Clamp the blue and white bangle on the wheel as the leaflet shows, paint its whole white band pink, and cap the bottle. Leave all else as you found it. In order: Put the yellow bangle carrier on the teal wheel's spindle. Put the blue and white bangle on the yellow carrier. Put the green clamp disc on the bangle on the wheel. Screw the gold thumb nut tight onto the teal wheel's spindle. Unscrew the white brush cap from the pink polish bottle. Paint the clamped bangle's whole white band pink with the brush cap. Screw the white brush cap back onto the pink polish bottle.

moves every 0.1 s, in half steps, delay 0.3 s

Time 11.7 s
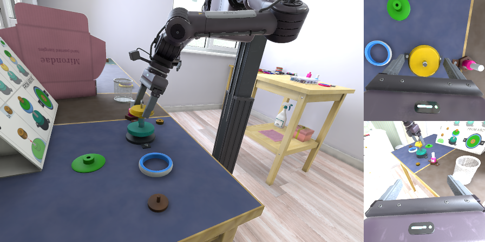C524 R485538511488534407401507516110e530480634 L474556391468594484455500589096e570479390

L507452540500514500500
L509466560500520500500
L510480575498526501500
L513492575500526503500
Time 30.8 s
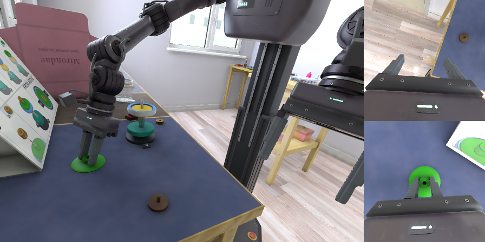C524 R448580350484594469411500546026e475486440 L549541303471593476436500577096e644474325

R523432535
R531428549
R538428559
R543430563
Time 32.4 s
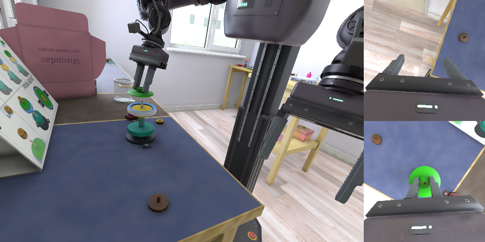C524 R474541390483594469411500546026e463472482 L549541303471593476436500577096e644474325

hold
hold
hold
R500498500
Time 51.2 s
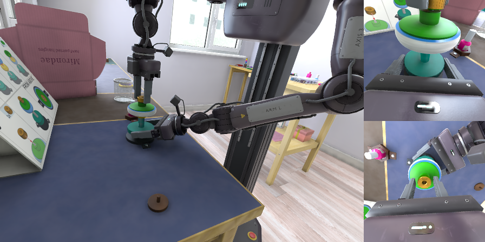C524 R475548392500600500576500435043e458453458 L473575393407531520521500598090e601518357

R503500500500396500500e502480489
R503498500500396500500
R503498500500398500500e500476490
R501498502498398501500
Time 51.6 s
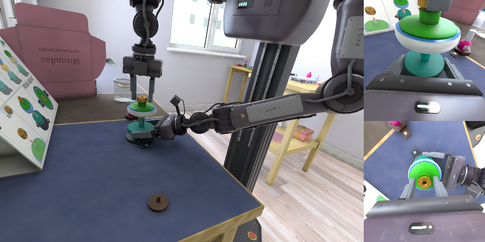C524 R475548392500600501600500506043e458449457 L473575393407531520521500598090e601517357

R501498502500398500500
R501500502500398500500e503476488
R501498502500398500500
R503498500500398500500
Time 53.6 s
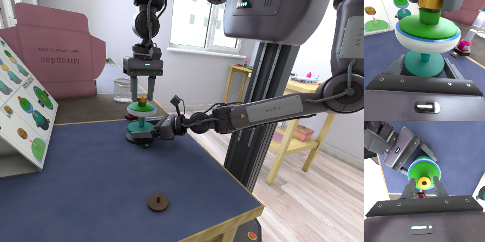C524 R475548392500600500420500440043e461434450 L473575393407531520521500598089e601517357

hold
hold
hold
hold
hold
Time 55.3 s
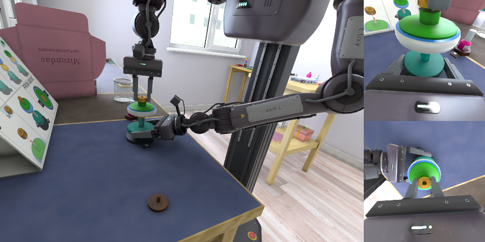C524 R475548392500600500400500499030e460438452 L473575393407531520522500598089e601517357

R503500500500602500500
R503500500500602500500
R504500502500602500500
R503500500500602500500e499520506
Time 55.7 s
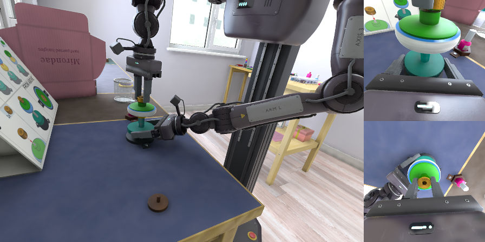C524 R475548392500600500428500570030e459443455 L473575393407531520522500598089e601517357

R503500500500602500500
R503500500500602500500
R503500500500602500500
R503500500500602500500e502516499
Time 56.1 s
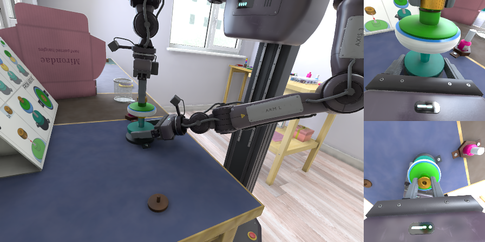C524 R475548392500600500499500600030e458448457 L473575393407531520522500598089e601517357

R503500500500602500500
R503500500500602500500e501500494
R503500500500604500500
R503500500500604500500e501500494
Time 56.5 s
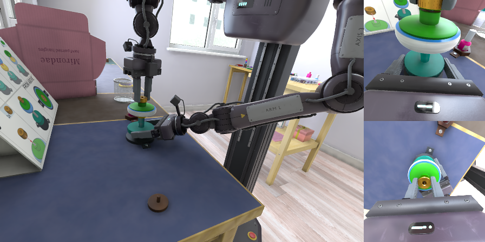C524 R475548392500600500562500578030e458453458 L473575393407531520522500598090e601517357

R503500500500602500500e500492493
R503500500500602500500
R502500499500602500500
R502500499500598500500
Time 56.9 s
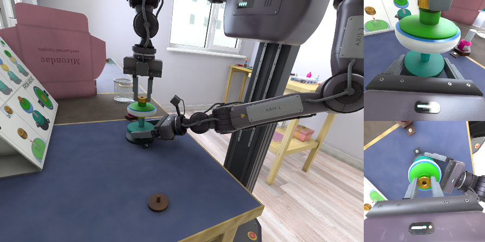C524 R475548392500600500600500501030e458453458 L473575393407531520521500598090e601517357

R502500499500584500500e501510504
R502500499500562500513
R502500499498534501500
hold
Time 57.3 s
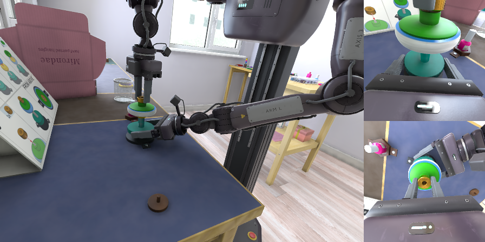C524 R475548392500600501574500432030e458456459 L473575393407531520521500598089e601518357

hold
hold
R502498503
hold
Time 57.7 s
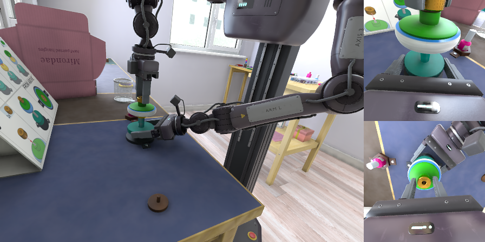C524 R475549392500600500557500418043e459457459 L473575393407531520521500598089e601518357

hold
hold
R503498500500476500500
R503498500500450500500
R503498500500426500500e499472486
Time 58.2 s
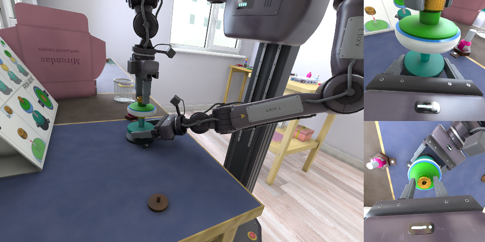C524 R475549392500600500557500418043e458457460 L473575393407531520521500598089e601518357

R503498500500406500500e499458481
R501498502500400500500 Le496500498
R501498502500398500500
R500498500500398500500
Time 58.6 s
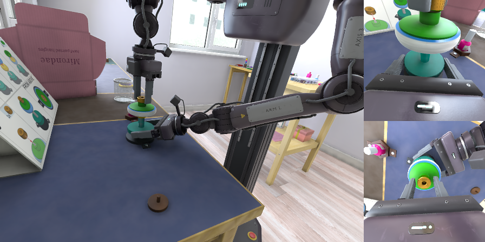C524 R475548392500600500582500443043e458454458 L473575393407531520521500598090e601517357

R502500503500400500500
R503498500500400500500
R503498500500398500500
R501500502500398500500
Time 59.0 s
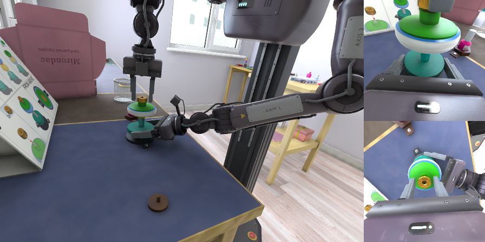C524 R475548392500600500599500517043e458447456 L473575393407531520521500598090e601517357

R501498502500398500500
R503498500498398501500
R503498500498398501500e505476486
R501500502500398500500
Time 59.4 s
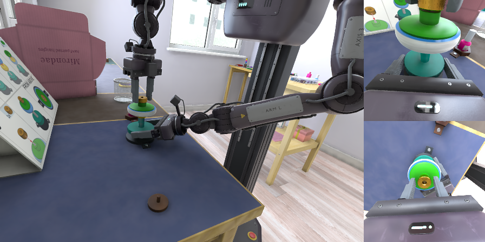C524 R475548392500600500566500575043e459444455 L473575393407531520521500598089e601518357

R501498502500398500500
R501498502500400500500e507474485
R503498500500398500500
R503498500498398501500e505490489
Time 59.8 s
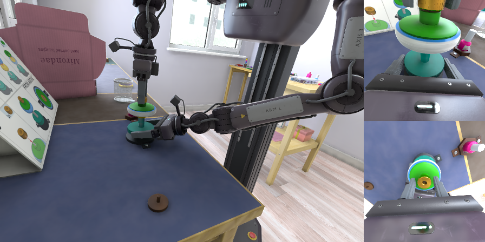C524 R475549392500600500484500599043e460439452 L473575393407531520521500598089e601518357

R501498502500398500500e498506501
R501500502500400500500
R501500502500400500500e500504497
R503498500500398500500
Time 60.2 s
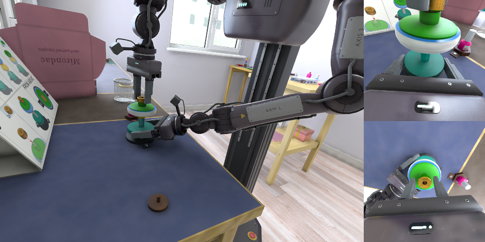C524 R475548392500600500419500559043e461434450 L473575393407531520521500598089e601517357

R501498502500402500500e498506501
R503498500500418500500
R502500503500440500500
R501498502500466500500
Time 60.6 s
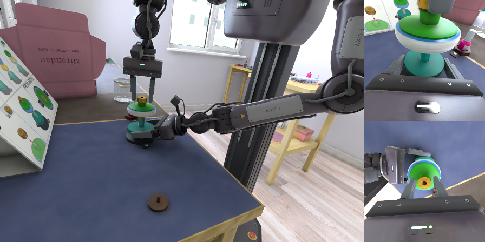C524 R475549392500600500401500485043e461434450 L473575393407531520521500598089e601518357

hold
hold
R501498502498500501483
hold
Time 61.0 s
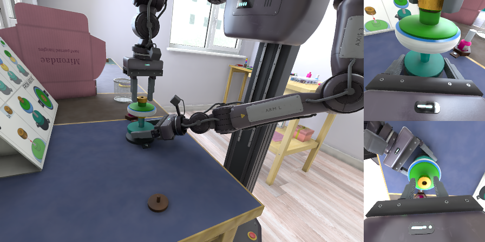C524 R475548392500600500419500442043e461434450 L473575393407531520521500598089e601517357

R503500500500500500500
R503500500
hold
hold
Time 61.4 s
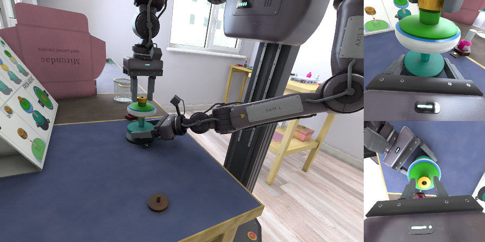C524 R475548392500600500419500441040e461434450 L473575393407531520521500598089e601517357

R503498500500500500494
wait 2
R503498500500524500500
R503500500500552500500
R503500500500576500500
R503500500500594500500
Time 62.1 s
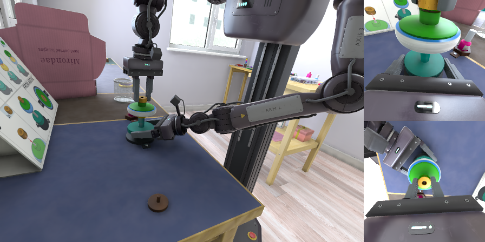C524 R475548392500600500418500443030e461434450 L473575393407531520521500598089e601517357

R503500500500600500500
R503500500500602500500e496522508
R503500500500602500500
R503500500500602500500
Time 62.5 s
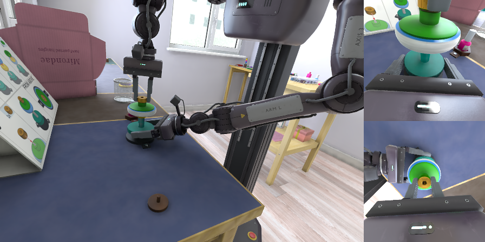C524 R475548392500600500400500502030e460438452 L473575393407531520521500598089e601517357

R503500500500602500500
R503500500500602500500e499520506
R503500500500602500500
R503500500498602501500
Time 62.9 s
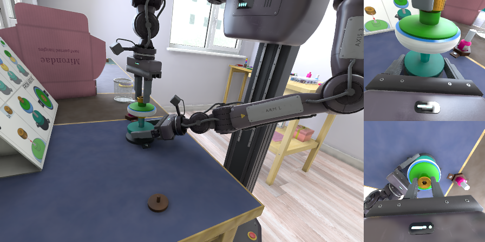C524 R475548392500600500431500572030e459444455 L473575393407531520521500598089e601518357

R503500500498604501500
R503500500500604500500
R503500500500602500500e501518502
R503500500500602500500
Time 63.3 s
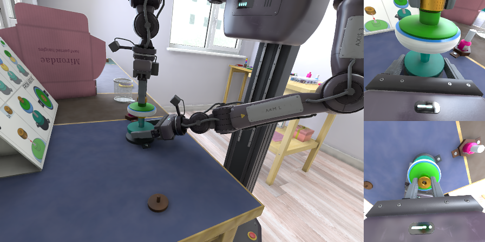C524 R475549392499600500502500600030e458448457 L473575393407531520522500598089e601517357

R503500500500602500500e500510503
R503500500500602500500e499496498
R503500500500602500500
R503500500500602500500e500498500
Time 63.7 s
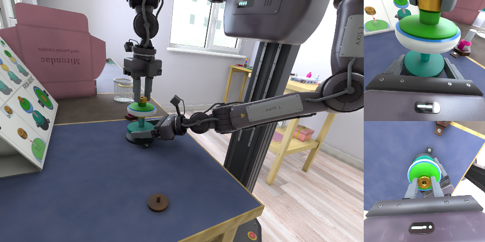C524 R475549392500600501572500569030e458453458 L473575393407531520521500598090e601517357

R503500500500602500500e500496497
R503500500500604500500
R503500500500604500500
R503500500500598500500e501514502
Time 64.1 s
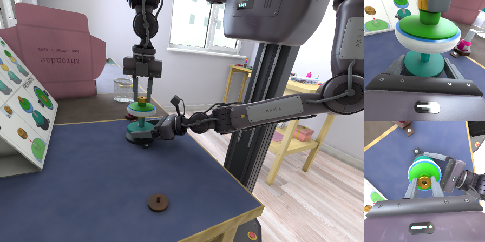C524 R475549392500600501600500498030e458453458 L473575393407531520522500598090e601518357

R503500500500582500500
R503500500500562500513
R503500500500534500500
hold
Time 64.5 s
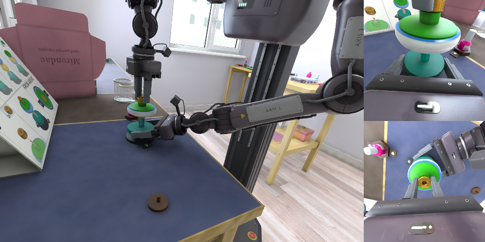C524 R475549392501600500571500430030e458455459 L473575393407531520521500598089e601518357

hold
hold
hold
hold
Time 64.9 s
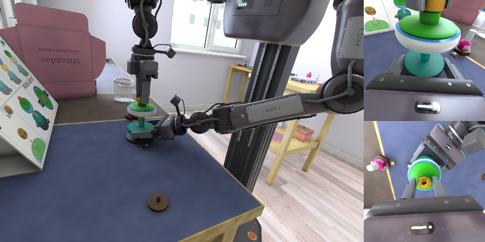C524 R475549392501600500554500416039e459457460 L473575393407531520521500598089e601518357

hold
R501498502500476500500
R501498502500450500500
R503498500498428501500
R503498500498410501500e499478491
R501498502500400500500
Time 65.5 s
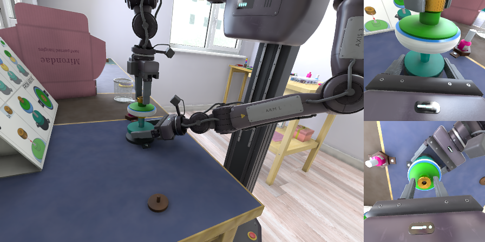C524 R475549392501600500565500424043e459457459 L473575393407531520521500598089e601518357

R501498502500400500500
R501498502500400500500
R501498502500400500500e501480484
R503498500498400501500
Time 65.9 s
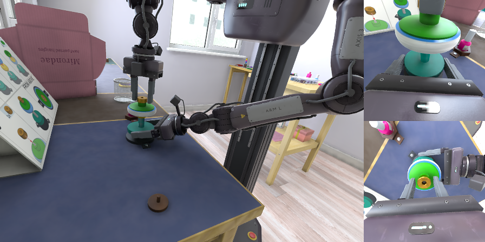C524 R475549392501600500599499483043e458453458 L473575393407531520521500598089e601518357

R503498500498398501500
R501498502500400500500e504478485
R501500502500400500500
R501500502498400501500
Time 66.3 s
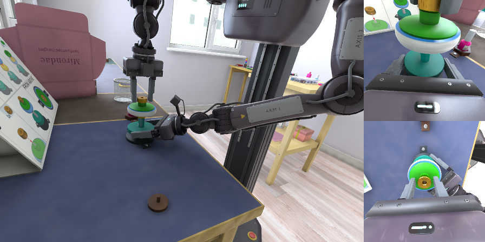C524 R475549392500600500583500556043e458449457 L473575393407531520521500598089e601518357

R503498500500400500500
R502496499500400500500e506476481
R501498502498398501500
R502498503498400501500
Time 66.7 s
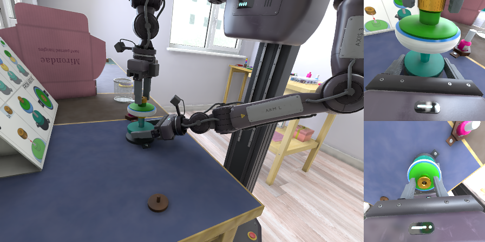C524 R475549392500600500520500598043e459444455 L473575393407531520521500598089e601517357

R502500503500400500500
R501500502500400500500e509472479
R502498499500400500500
R502498499500400500500e502496493
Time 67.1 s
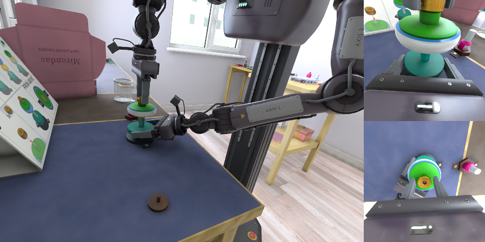C524 R475549392500600500446500584043e459439453 L473575393407531520521500598089e601518357

R503498500500400500500
R502498503498400501500e498504504
R501498502498400501500
R502500503500400500500e498506501
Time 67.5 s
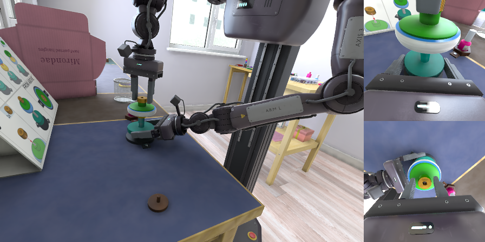C524 R475549392500600500403500522043e461435450 L473575393407531520521500598089e601518357

R503498500500402500500
R501500502500418500500e498510501
R501498502500440500500
R501498502500468500500
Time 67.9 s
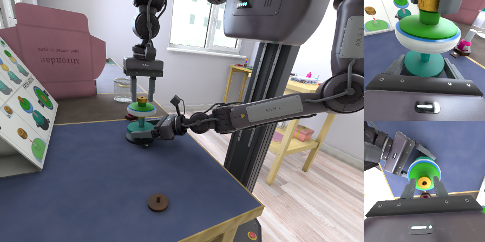C524 R475549392500600499415500448043e460435451 L473575393407531520521500598089e601517357

hold
hold
R501500502500500500483
hold
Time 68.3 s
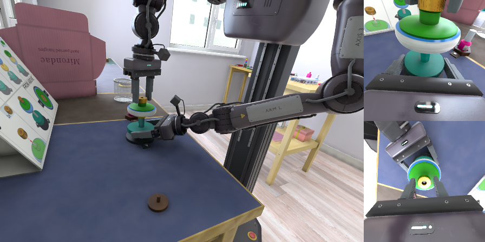C524 R475549392500600499440500420043e460435451 L473575393407531520521500598089e601517357

hold
R504498502
hold
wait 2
R503498500500500500494
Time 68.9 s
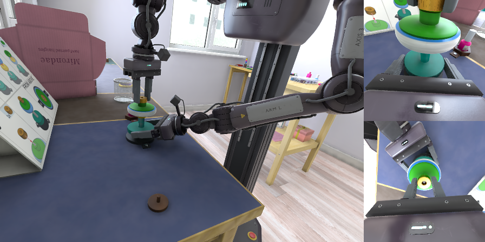C524 R475549392501600500440500420031e460435451 L473575393407531520521500598089e601517357

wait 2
R503498500500524500500
R503498500500552500500
R503498500500578500500
R503498500500596500500
R503498500500602500500
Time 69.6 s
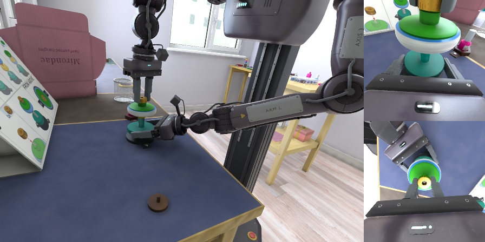C524 R475549392500600500430500429030e460436451 L473575393407531520521500598089e601517357

R503498500500604500500
R503498500500604500500
R503498500500604500500e498520504 Le496500501
R503498500500604500500
